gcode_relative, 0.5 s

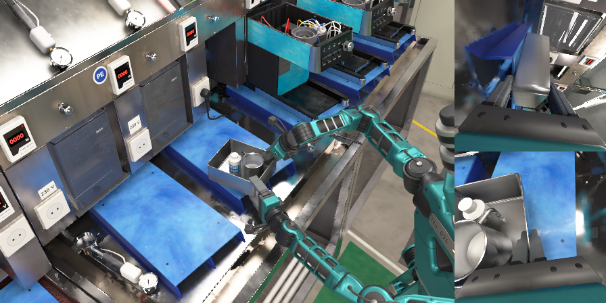R 460 -502 898, 50 -43 -75, -65 -76 0, 7. L 522 -359 894, 26 -96 -4, 1 -3 100, 70. Camera 731 574 1893, -10 -75 -66, -99 16 -4

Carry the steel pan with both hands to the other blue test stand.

T1 G91 G1 X-0.1 Y0.7 Z-2.2 A0.0 B0.0 C0.0 S0.0
T2 G91 G1 X-0.2 Y0.3 Z-3.0 A0.0 B0.0 C-0.2 S93.7
